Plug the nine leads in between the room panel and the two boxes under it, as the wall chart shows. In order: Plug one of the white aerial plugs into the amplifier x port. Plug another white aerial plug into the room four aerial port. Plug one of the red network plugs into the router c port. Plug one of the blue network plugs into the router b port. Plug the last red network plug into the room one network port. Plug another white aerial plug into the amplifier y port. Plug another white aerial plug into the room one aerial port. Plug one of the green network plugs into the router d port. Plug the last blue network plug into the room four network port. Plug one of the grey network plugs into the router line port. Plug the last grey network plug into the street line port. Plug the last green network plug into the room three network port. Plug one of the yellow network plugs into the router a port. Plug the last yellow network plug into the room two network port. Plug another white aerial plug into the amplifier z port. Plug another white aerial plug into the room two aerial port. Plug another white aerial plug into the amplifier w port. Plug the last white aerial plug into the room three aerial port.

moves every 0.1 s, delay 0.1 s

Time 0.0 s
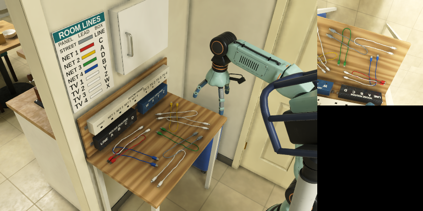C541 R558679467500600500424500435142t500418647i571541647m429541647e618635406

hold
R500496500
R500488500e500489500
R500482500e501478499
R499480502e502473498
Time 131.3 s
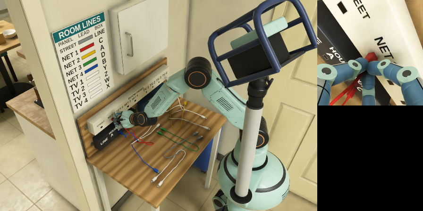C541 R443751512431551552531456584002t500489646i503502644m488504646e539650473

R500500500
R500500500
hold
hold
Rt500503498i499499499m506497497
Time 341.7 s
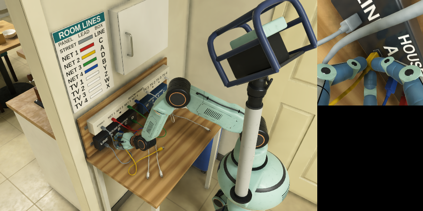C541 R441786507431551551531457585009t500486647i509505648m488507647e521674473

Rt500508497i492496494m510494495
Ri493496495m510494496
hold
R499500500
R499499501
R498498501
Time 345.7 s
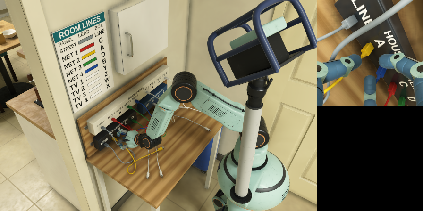C541 R448777502431551551531456584027t500479647i519511647m481511647e526665469

hold
R501499500t500505500i496497500m504498500
R507495497
R514490493499500499500t500505500i496497500m505498500
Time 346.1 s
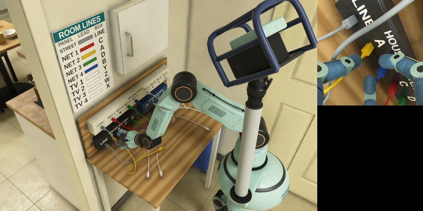C541 R448777502431551551531456584026t500479647i518511647m482510647e526665469

R522483488499504499500t500505500i495497500m505497500
R528479485499508500500t500502500i497499500m503499500
R533475481499512502500t500507497i490495495m509495495
R535474478499516503500t500501499i498499499m501499499
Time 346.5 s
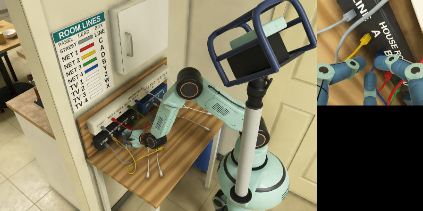C541 R459769496435552556537457583013t500486647i513507647m488507647e533654463

R533476478499518504500t500507497i491495495m509494495
R531478479499519504500t500511495i487492492m513492492
R528481480499519504500t500514493i483490489m517490489
R527482479498519504500t500495502i505503503m495504503
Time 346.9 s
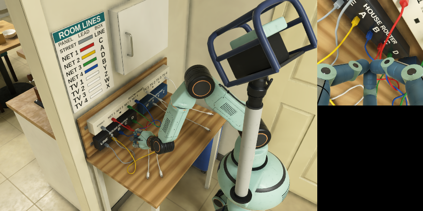C541 R472759489446550568556461573000t500492644i506503643m494503643e539648455

R525485479498519503500t500498502i502501502m498502502
R523489480497520502500t500495502i505503503m495503503
R516498484497519501500i503502502
R508506489498518501500t500498501
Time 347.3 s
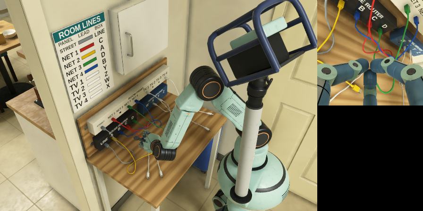C541 R484753479467550580578468553006t500489646i509505645m491505645e543645446

R499513496498519501500m499501501
R493516502497519502500
R492517506497519502500
R493516507497518502500
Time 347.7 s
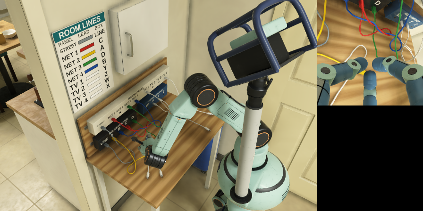C541 R484758478489553584591471530009t500487647i510506646m489506647e535653444

R496516508497518501500
R498517509496518501500
R500517509496518501500
R502518509496519501500
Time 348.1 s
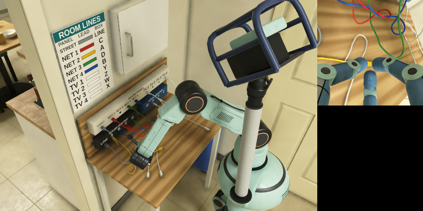C541 R484766482511557581596474506009t500487647i510506646m489506647e527662447

R504517509496518500500
R504518510496517499500
R506518511496518499500
R507519511495518499500
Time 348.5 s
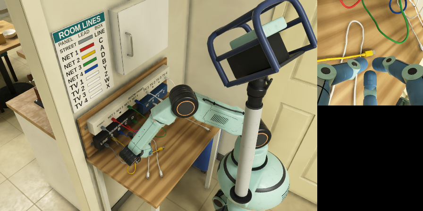C541 R486773485530561574595473484009t500487647i510506646m489506647e523668450

R508519511495517499500
R510521512495517498500
R510519512496515498500
R509517511497512498500
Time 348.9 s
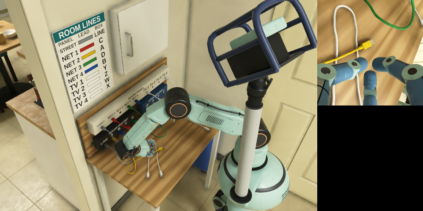C541 R490781490549565559587469461009t500487647i510506646m489506647e518677458

R508514508499507498500
R507511506500504498500
R504505503500501499500
R501502501
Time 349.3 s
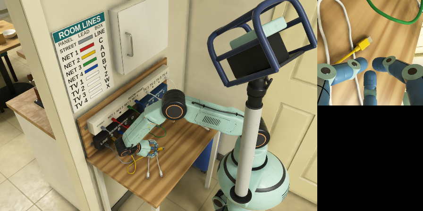C541 R494788493558564550580466451009t500487647i510506646m489506647e516683463

hold
R500500500
R501500501t500494500i506503500m495503500
R503503506500502500500t500491500i509505500m492505500
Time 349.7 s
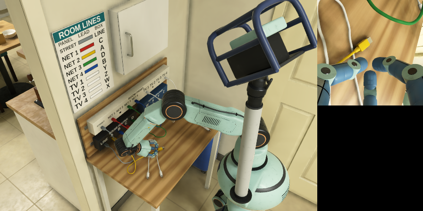C541 R494788494558564550580465451009t500487647i511506646m489506647e516683463

R506506512500504500500
R508508514500504500500t500495500m495503500
R508508514500504500500
R508507514500504500500
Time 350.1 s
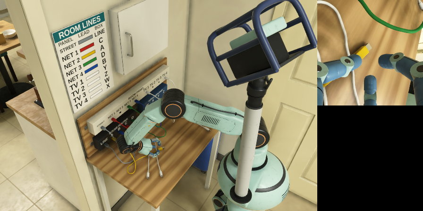C541 R497791498561564547577465447027t500478647i519511646m482511647e516684466

R508508514500504500500
R507511510
R505513505
R503511502500500500500
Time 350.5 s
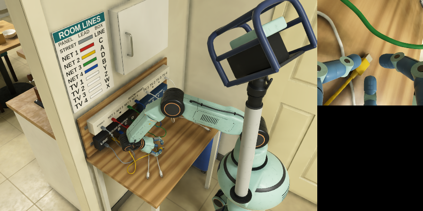C541 R500795503563564544575465444028t500478647i519511646m481511647e516687471

R501508501
R501506500
R501504500
R500502500
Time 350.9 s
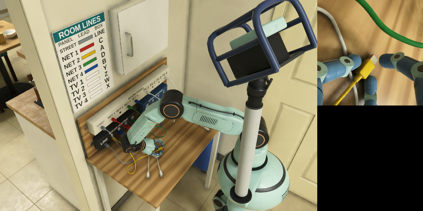C541 R501798504563564544575465444028t500478647i519511646m482511646e515689471

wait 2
Rt500504500i496498500m503497500
hold
Rt500504500i496498500
Rt500504500i496498500m503497500
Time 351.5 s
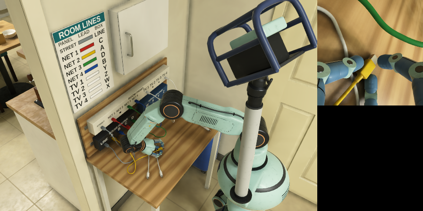C541 R501799504563564544575465444021t500482646i517509647m485510646e515690471

Rt500504500i496498500
Rt500504500i496498500m503497500
Rt500499500i496498500m498500500
Ri496497500
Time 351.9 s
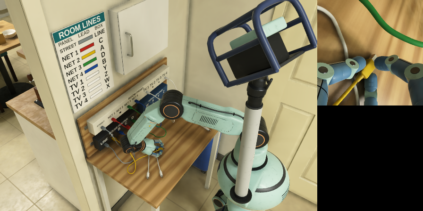C541 R501799504563564544575465444015t500485647i513507647m486509647e515690471

Ri496497500
Ri495497500
Ri495498500
Ri495498500
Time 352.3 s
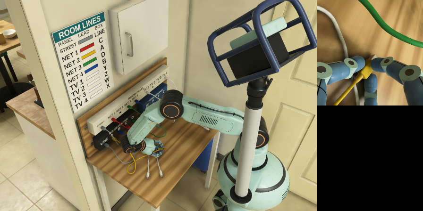C541 R501799504563564544575465444013t500483647i508504647m485510646e515690471

Rt500503499i497498498m503497499
Rt500506498i494496495m507495497
R500499500i495497496m506496497
R500498500t500506498i494497496m506496497
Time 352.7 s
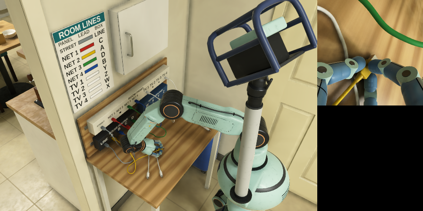C541 R501799504563564544575465444008t500485646i504502645m487509646e515689471

R500496500t500506497m507495496
R500493500t500507497i495497497m508494496
R500490500
R500488500t500506497
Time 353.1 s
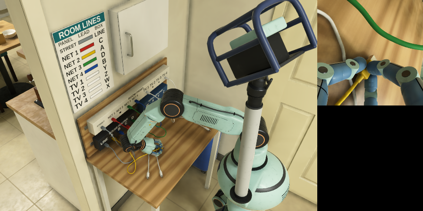C541 R501796504563564544575465444007t500486646i503502645m487509646e515687471

R500489500i496498498
R500495500
hold
hold
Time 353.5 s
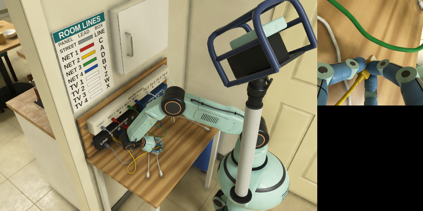C541 R501793504563564544575465444007t500486646i503502645m487509646e516685471

R494494496
R489488492500499500500
R484482487500495500500
R482478484500490499500i497499498m508493495
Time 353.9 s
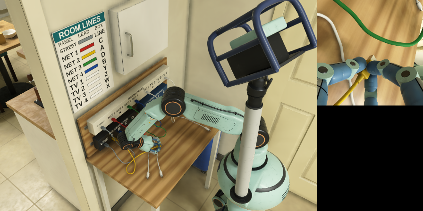C541 R496788501561564546577465446007t500486646i503502645m487509646e516683468

R482475481501486499500
R483473480501484499500
R488474481501483499500
R493476481501482499500
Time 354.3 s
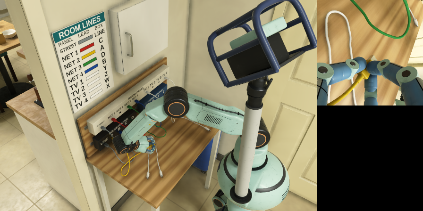C541 R489777493550563560587465465007t500486646i503502644m487509646e519675459

R500478482501483499500
R506478482501483499500
R513482485501483499500
R518485488501482499500
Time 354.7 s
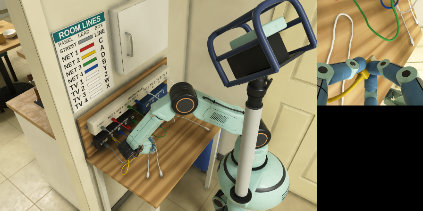C541 R490768486535561571592464486007t500486646i503502644m487509646e524666453

R519486493501483499500
R516484498501483499500
R506485506501483499500
R495486513501483499500
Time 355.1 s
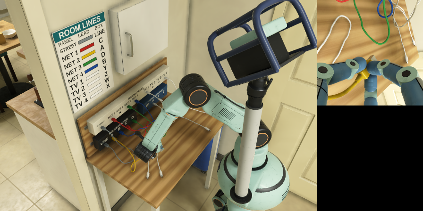C541 R496762484515560579592463510007t500486646i503502644m487509646e533654449

R489489517501483499500
R486491518501482500500
R485493517501482500500t500508496i497499499m509492494
R485494516501482500500t500509495i496499498m510491493
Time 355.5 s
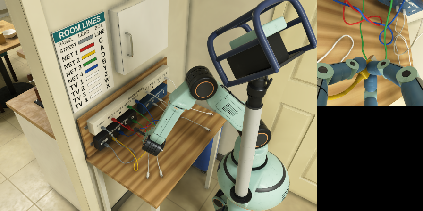C541 R491757492495559581586462533007t500486646i503502644m487509646e539648452

R484494516501482501500t500508496i497499499m509492494
R483494517501482501500t500509496i496498498m510491494
R483495518501482500500t500509495i495498497m511490492
R483496518502482500500t500510495i494497497m512490492
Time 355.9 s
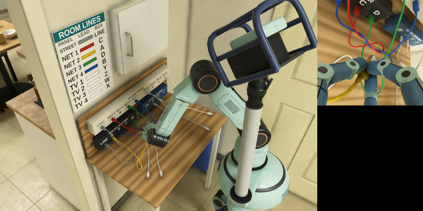C541 R482755500471558576572461557006t500486646i503502645m487509645e544643459

R482495518501482501500
R481495519501482501500i495498497
R480495520501482501500
R479495521501482501500
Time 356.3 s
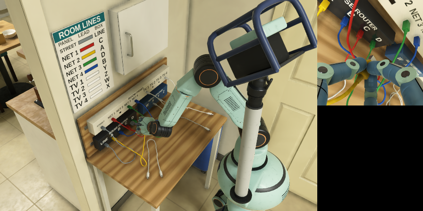C541 R474753507453556568557460572006t500486646i503502645m487509645e546642464

R477495523501483501500
R475495524501483501500
R476496523500485501500
R477497522500488501500
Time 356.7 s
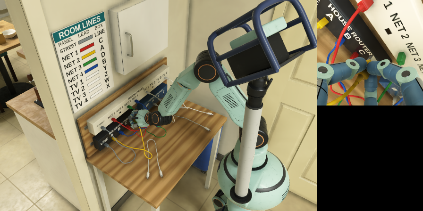C541 R462751517436555553535460584006t500486646i503502645m487509645e548642474

R480498518500492501500
R484500513500495501500
R489500508t500509495i496498498m510490493
R494500505t500507496i498499499m508491494
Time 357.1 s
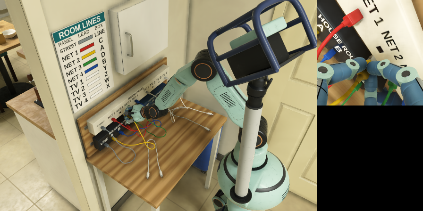C541 R455751523431554548529460587006t500486646i503502645m487509645e547645478

R497500502
hold
R500500500m508492495
hold
hold
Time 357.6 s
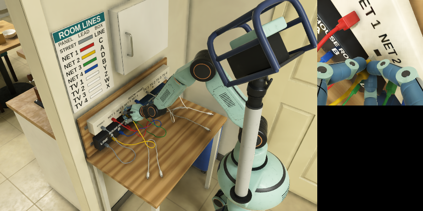C541 R454751524431554548529460587006t500486645i503502645m487508645e546645479

R497499502498501500500
R494497504496501500500
R494498504497501500500
R496500503
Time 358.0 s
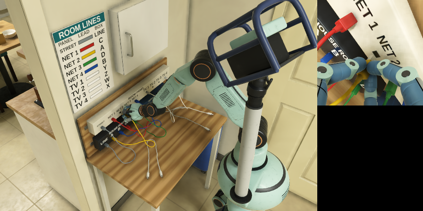C541 R453750524431556547530462588006t500486645i503502645m487508645e546645479

R498501502
R498501503
R498501503
R498500502
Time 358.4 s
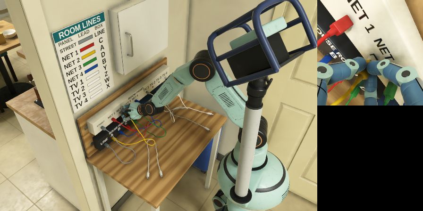C541 R452750526432556547530463588006t500486645i503502645m487508645e545646480

R497500502
R496500503t500509496i497499498m510491493
Rt500510495i496498498m512491492
Rt500511495i495498498m513490492
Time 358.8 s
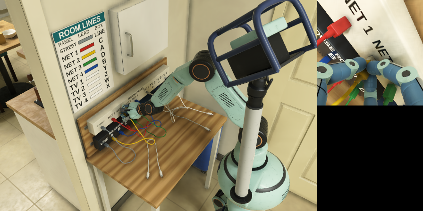C541 R451750526432556547530463588006t500486645i503502644m487508645e545647480

R498501502
hold
hold
hold
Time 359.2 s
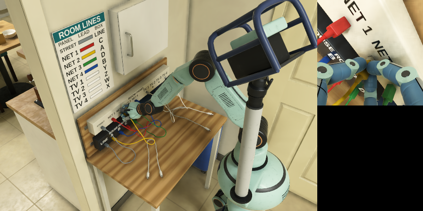C541 R451750526432556547530463588006t500486645i503502645m487508645e545647480

hold
R497502503
R496502504
R495502504
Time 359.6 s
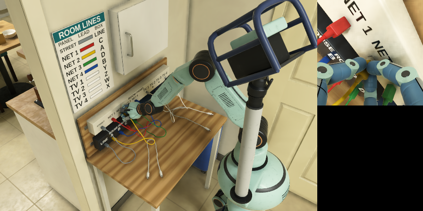C541 R451750526432556547530463588006t500486645i503502644m487508645e545647480

R495503504
R496503504
hold
hold
